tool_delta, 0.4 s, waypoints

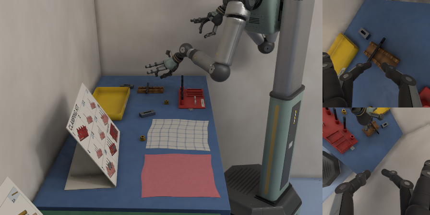R 244 542 2139, -59 80 7, -62 -51 60, 24, tips 0 -22 145, 23 103 129, 0 20 147, -23 100 131. L -22 755 2004, -64 73 25, 73 48 48, 20, tips 0 20 145, 23 -102 130, 0 -18 146, -23 -103 129. Base. Camera 1699, -1 43 90, 100 2 0

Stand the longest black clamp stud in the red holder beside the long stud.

R500500500500500500501t500500500i500500500m500500500r500503497 L517495553485463530499t500499500i500498499m500500501r500500500 B500500500
